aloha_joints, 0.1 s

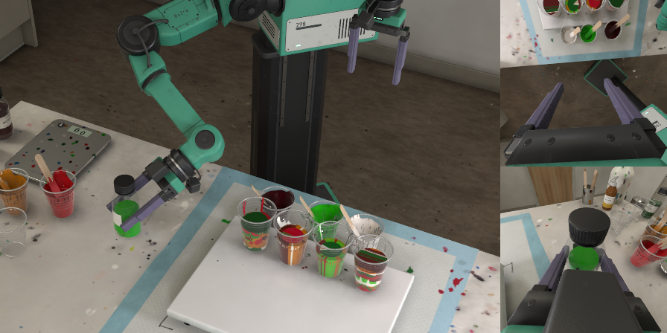R joints -9 79 -25 109 7 -89 121, 396 -568 113, 19 -86 -47, -98 -21 0, 56. L joints 119 4 -80 74 116 -108 -148, 434 -55 380, 0 0 -100, -70 -71 0, 80. Torso joints 703. Camera 1638 -747 1264, -72 26 -64, 33 94 2
[2.073, 0.075, -1.402, 1.295, 2.019, -1.877, -2.582, 1.00, -0.160, 1.373, -0.442, 1.899, 0.118, -1.547, 2.118, 0.70, 0.703]

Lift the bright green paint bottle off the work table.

[2.067, 0.069, -1.406, 1.270, 2.006, -1.879, -2.604, 1.00, -0.130, 1.454, -0.395, 2.035, 0.185, -1.600, 2.052, 0.57, 0.703]
